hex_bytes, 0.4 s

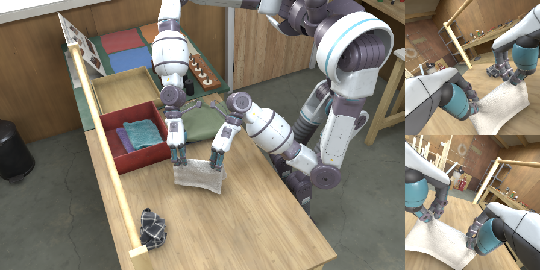R -125 1072 939, 8 97 -22, -12 -21 -97, 0, tips 23 45 153, 32 65 155, 6 64 155. L 12 1072 916, -17 97 -16, 29 21 93, 2, tips 23 -45 153, 33 -66 156, 6 -69 153. Base. Camera 1221, -3 71 71, 100 4 0

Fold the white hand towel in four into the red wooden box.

800800800800800800FFF800800800800800800800800800800800800800800800FF9800800800800800800800800800800800800
